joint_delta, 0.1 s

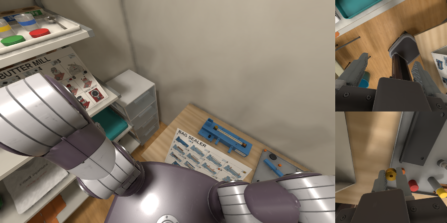R joints 72 42 37 111 3 -11 -71, 135 -433 77, -1 -1 -100, -8 -100 1, 22. L joints 63 -12 19 125 0 48 -35, 171 410 391, 0 1 -100, 48 -88 -1, 94. Torso joints 798. Base. Camera 12 16 906, 59 14 -80, 22 -97 0

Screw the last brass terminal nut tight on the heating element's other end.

R390491479475476554488478 L501500500500500501499500 B500500500
